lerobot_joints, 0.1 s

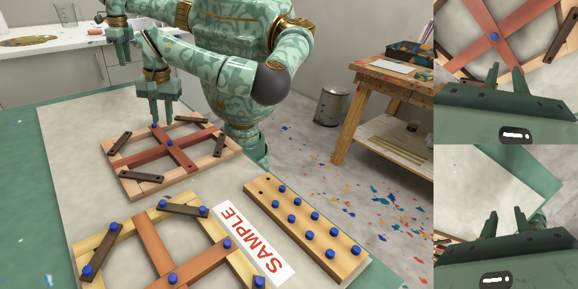R joints 120 68 -90 130 -117 121 79, 386 -278 140, 1 -1 -100, -84 -55 0, 36. L joints 97 25 -78 101 130 -124 -28, 491 78 79, 1 -1 -100, 55 -84 2, 30. Torso joints 241. Base. Camera 840 612 454, -59 -54 -60, -68 73 1
{"right_j1.pos": 119.7, "right_j2.pos": 67.8, "right_j3.pos": -90.3, "right_j4.pos": 130.5, "right_j5.pos": -116.5, "right_j6.pos": 121.1, "right_j7.pos": 79.0, "right_grip.pos": 33, "left_j1.pos": 97.0, "left_j2.pos": 25.1, "left_j3.pos": -78.2, "left_j4.pos": 101.4, "left_j5.pos": 129.6, "left_j6.pos": -123.5, "left_j7.pos": -28.4, "left_grip.pos": 27, "t1.pos": 240.6, "forward.pos": 0.0, "left.pos": 0.0, "turn_left.pos": 0.0}

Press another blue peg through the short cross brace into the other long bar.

{"right_j1.pos": 119.7, "right_j2.pos": 67.8, "right_j3.pos": -90.2, "right_j4.pos": 130.5, "right_j5.pos": -116.5, "right_j6.pos": 121.2, "right_j7.pos": 79.0, "right_grip.pos": 33, "left_j1.pos": 96.7, "left_j2.pos": 33.2, "left_j3.pos": -77.5, "left_j4.pos": 105.3, "left_j5.pos": 131.4, "left_j6.pos": -124.5, "left_j7.pos": -32.0, "left_grip.pos": 27, "t1.pos": 240.4, "forward.pos": 0.0, "left.pos": 0.1, "turn_left.pos": 0.0}
